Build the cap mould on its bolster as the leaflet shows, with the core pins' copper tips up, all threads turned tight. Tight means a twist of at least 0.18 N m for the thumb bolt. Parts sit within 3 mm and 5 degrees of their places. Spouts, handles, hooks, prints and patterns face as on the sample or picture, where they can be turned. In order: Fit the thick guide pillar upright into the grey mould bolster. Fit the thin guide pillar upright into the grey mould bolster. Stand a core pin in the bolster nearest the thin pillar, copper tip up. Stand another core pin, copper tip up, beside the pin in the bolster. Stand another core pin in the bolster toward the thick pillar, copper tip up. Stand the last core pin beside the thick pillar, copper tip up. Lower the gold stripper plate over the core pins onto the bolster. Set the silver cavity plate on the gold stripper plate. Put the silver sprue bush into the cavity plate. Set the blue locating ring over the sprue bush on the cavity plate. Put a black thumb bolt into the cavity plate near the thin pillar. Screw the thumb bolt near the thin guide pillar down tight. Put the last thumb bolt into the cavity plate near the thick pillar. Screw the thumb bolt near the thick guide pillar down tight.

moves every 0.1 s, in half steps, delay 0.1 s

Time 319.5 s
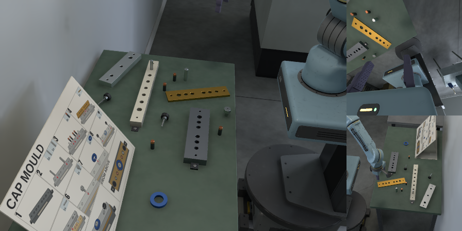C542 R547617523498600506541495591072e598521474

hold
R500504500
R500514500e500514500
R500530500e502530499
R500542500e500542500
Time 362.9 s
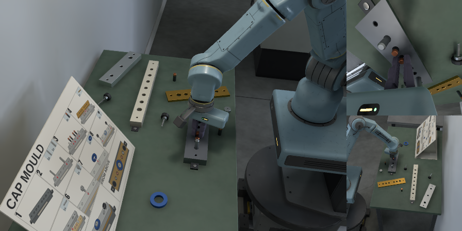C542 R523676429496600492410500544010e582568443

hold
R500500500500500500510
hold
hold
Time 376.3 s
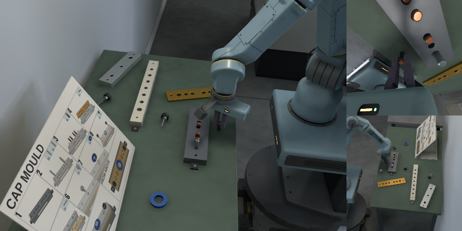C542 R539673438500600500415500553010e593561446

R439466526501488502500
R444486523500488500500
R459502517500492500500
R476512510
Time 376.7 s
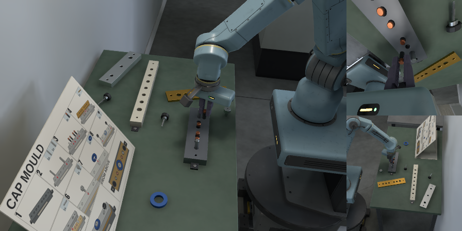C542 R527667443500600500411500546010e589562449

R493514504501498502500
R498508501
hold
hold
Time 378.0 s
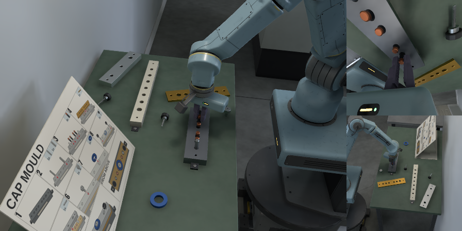C542 R525674444500600500411500545010e583565447

R502532499
R502528499
hold
R502522499501500498500
hold
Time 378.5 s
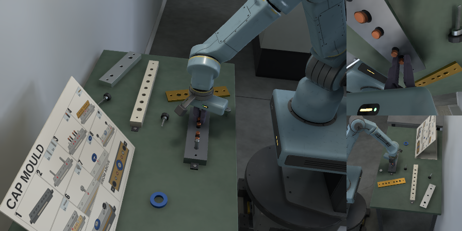C542 R525676444500600500411500545010e582566447

hold
R502518499
R502512499
R502506499
R502502499
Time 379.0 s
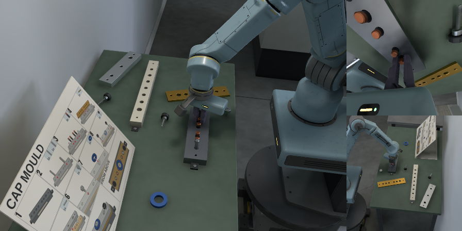C542 R525676444501600500411501545010e582567447

hold
R502502499500500500510
hold
hold
hold
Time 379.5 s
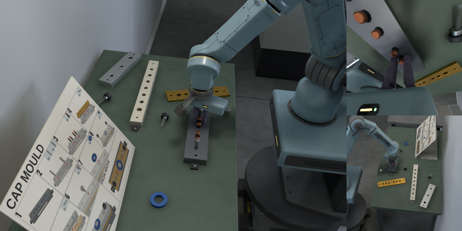C542 R525676444500600500411500545020e582566447

R502500499
R500496500
R498490501
R499474502500498500500
R497460505500494500500
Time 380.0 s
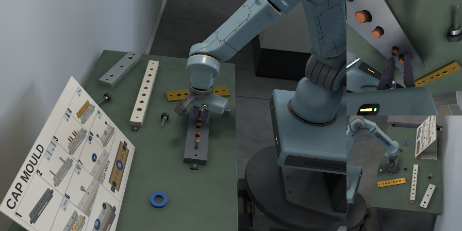C542 R525675444501600500411501545020e582566447

R499454513500480500500
R501456520500462500539
R504470532500438500500
R506486540500420500500
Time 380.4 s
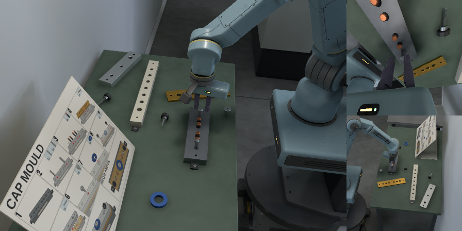C542 R525665448500600500403500525025e587562452

R507498544500414500500
R508502546502410499500
R507506544502410499500
R507510544500410500500
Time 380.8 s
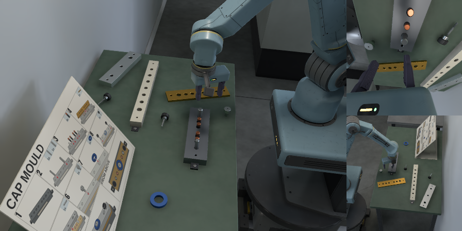C542 R526665457500600501408501460059e587559462

R506512546500410500500
R508514546501410502500
R507516544501410502500
R507518544500410500500
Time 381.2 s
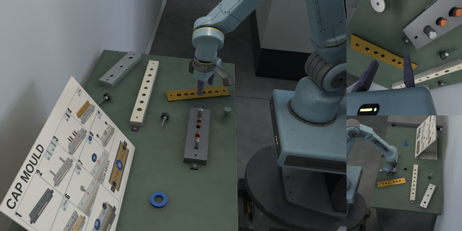C542 R528668467499600501454500411059e586558470

R507520542500416500500
R506522538500426500500
R505520526500448500500
R502514516500468500500
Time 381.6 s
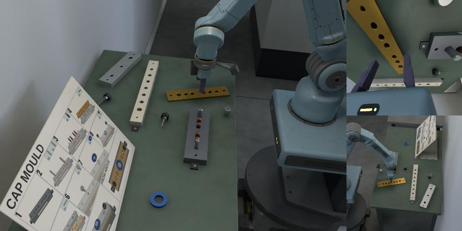C542 R529672476499600500511500401059e583559478

R502508508
R501502502500496500500
hold
hold
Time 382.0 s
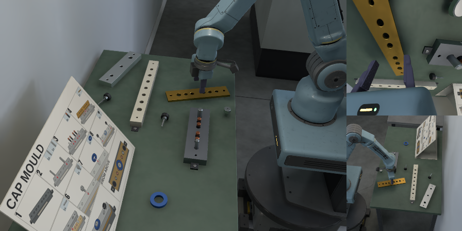C542 R530674477499600500521500402059e582559480

R500508500
R500516500502502499500
R498526501
R498532501500502500500
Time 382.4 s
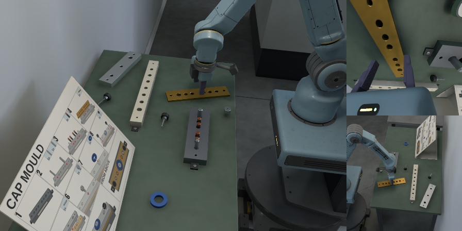C542 R530676477500600501520501402059e581560480

R499530502
R499524502
R499514502
R499508504
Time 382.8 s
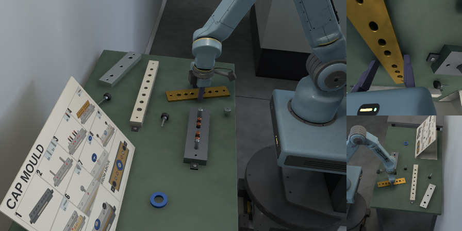C542 R529682477500600500520500402059e576563480

hold
hold
R500500500500500500460
R500500500500500500460
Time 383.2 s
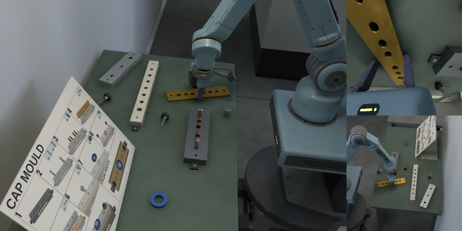C542 R529682478500600500520500402059e575563480

R500500500500500500460
R500500500500500500460
R500500500500500500490
R500500500500500500490
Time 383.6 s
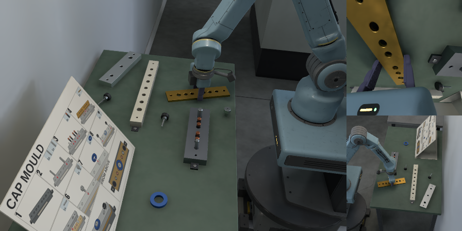C542 R529682478500600500520500402050e575563480

R500500500500500500490
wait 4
R500492500
R499484498500502500500
R500466492502512499500
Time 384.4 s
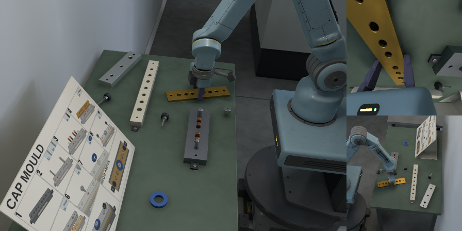C542 R529682478500600500519500402049e575563480

R499454482502522499500
R499448471502532501500
R497452466501540502500
R498460461500546500500
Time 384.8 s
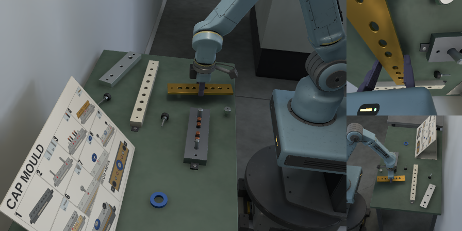C542 R529673473500600500500500400049e581560477

R498470461500546500500
R498474461502546499500
R498474461502546499500
R498476461502546499500
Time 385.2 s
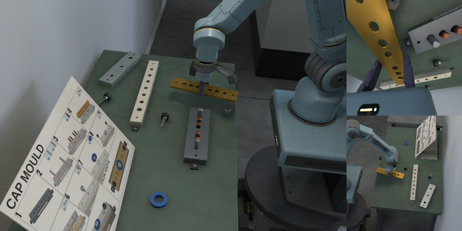C542 R529667465500600500464500407049e586558472

R498478461500548500500
R498482461500548500500
R498482461499548498500
R498482461501546498500
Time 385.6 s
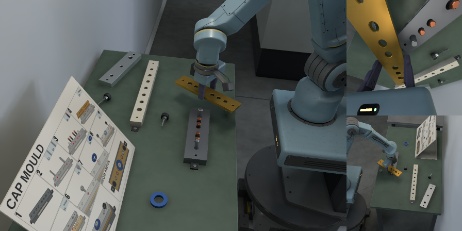C542 R528664456500600500433500426049e588558466

R498484461502546499500
R498486461502546499500
R501488463499546498500
R498490461499546498500
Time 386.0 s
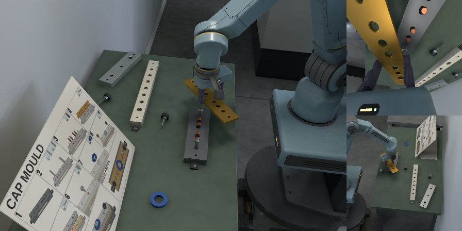C542 R527661447500600500411500454049e589558461

R498492459500548500500
R500496461500548500500
R501500463499544498500
R499510465499542498500
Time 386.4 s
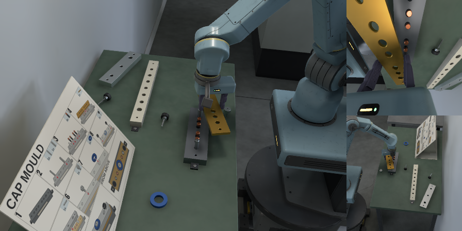C542 R527661439500600500401500489049e590559455

R498518469499536498500
R499516482499522498500
R499512490499512498500
hold
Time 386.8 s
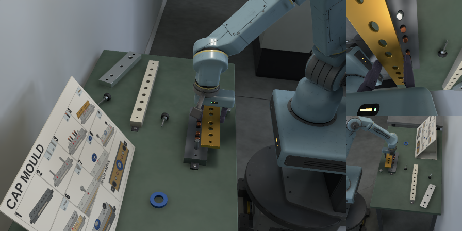C542 R527666433500600500401500512049e588562449

hold
hold
hold
R494496502
R486496502501500498500
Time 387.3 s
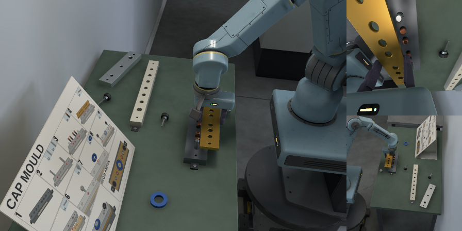C542 R526666433500600500401500513049e588563448

R476496504
R470496504
R472500503499500498500
R480506503
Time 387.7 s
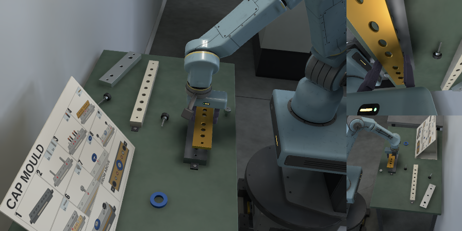C542 R521667434501600501401501513049e584565448

R490510503
R496512501
R500518500
R502524499
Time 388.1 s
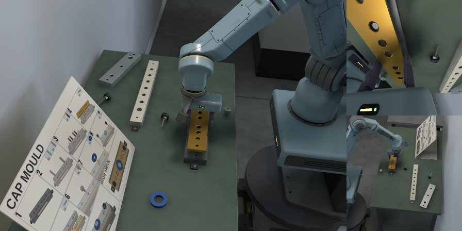C542 R519670434501600500401501513049e581567447

R502524499
R500520500
R500512500
R502506499
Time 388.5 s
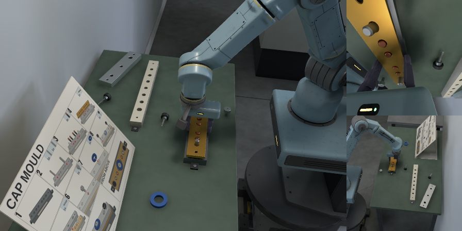C542 R519676434501600500401501513049e578569445

hold
hold
hold
R500504500500500500510
R500504500500500500509
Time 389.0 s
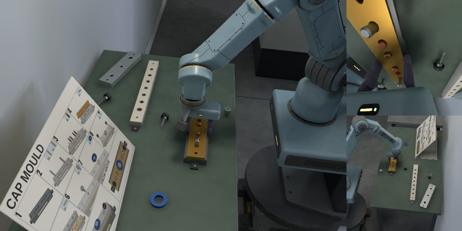C542 R519677434501600500401501513049e578570445

hold
hold
R501498502
R498494501
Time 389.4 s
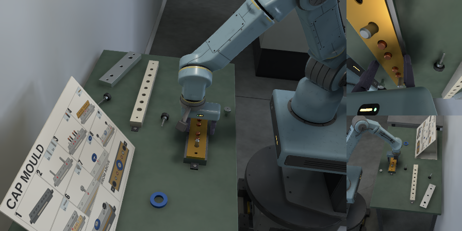C542 R519677434501600500401501513059e577570445

R495484503
R491470506
R483458521500502500500
R469454539500504500500
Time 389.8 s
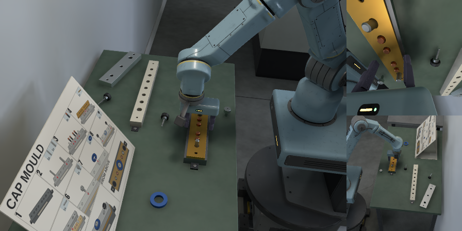C542 R517672435501600500401501513059e578569446

R455460557500506500500
R446470570500508500500
R438480580500508500500
R437486583500508500500
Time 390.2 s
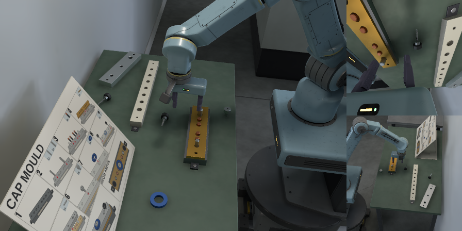C542 R507664448501600500402501518059e576568452

R435490583500508500500
R437492583500508500500
R437496583500508500500
R436498581501508502500
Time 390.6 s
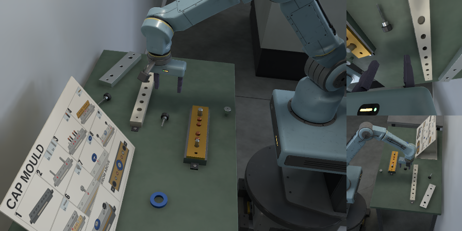C542 R493662467501600500403501524059e567572459

R434500581501508502500
R435502583500510500500
R435504585500510500500
R437506585501508502500
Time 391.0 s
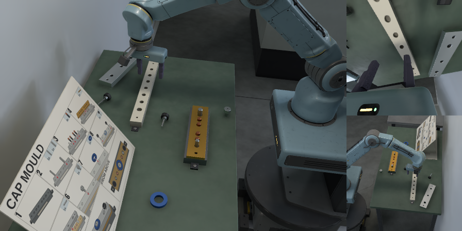C542 R479662485501600500405501530059e555581468

R437508583501508502500
R436512581500508500500
R440516578500508500500
R444518572501508502500
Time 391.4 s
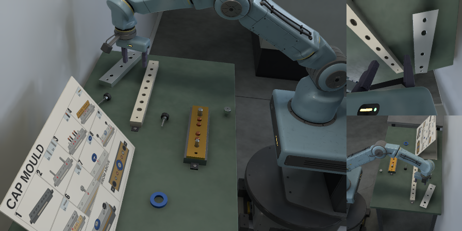C542 R466664503502600500407501536059e544594479

R450520563501506502500
R456526555501504502500
R465530546500504500500
R478524528
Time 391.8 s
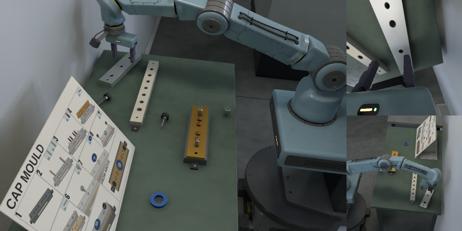C542 R456670516501600500408501540059e535613492

R489516513501502502500
R497506503
R498504501
hold
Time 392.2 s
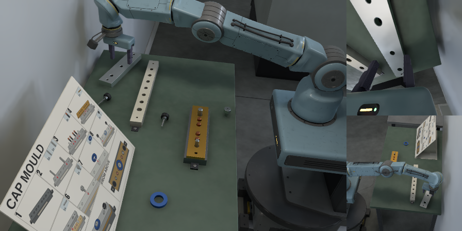C542 R454673519501600500409501541059e532623497

hold
R500506500
R500514500
R499526498
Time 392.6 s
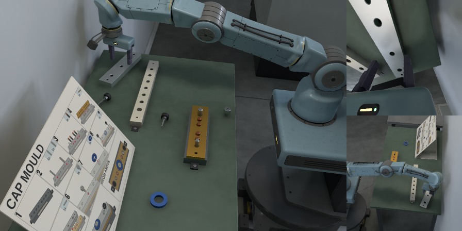C542 R454674519501600500409500541059e532623497

R499532498
R501532498
R504524499
R503514497
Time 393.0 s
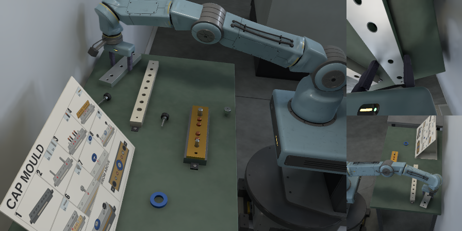C542 R454680518501600500409501541059e532623496

R501506498
hold
hold
R502500501500500500460
R502500501500500500460
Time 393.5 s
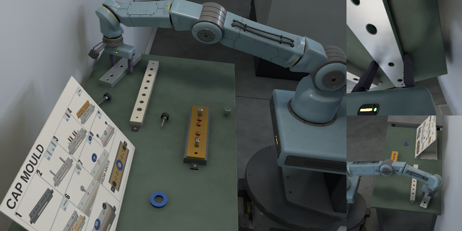C542 R454681518501600500409500541059e532622495

R500500500500500500460
R499502498500500500460
R500500500500500500490
R500500500500500500490
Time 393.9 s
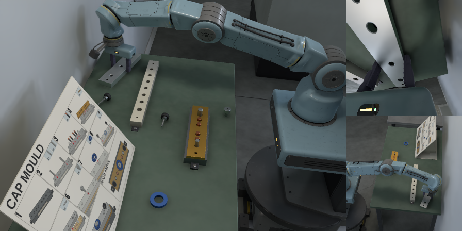C542 R455681518501600500409500541050e532622495

R500500500500500500490
hold
hold
R500494500
R501484498
